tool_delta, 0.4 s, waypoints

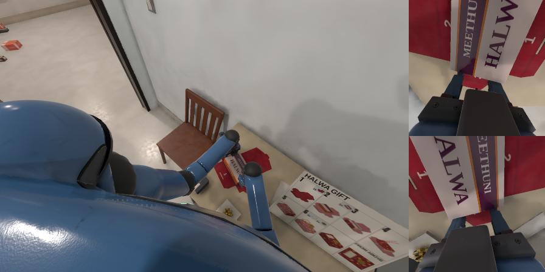R 237 836 231, 13 99 5, 91 -14 39, 56. L 164 833 404, 13 99 6, -91 14 -38, 56. Base. Camera 866, 0 84 54, 100 0 0

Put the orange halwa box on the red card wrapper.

R502500507500501501499 L502502510500501499501 B500500500
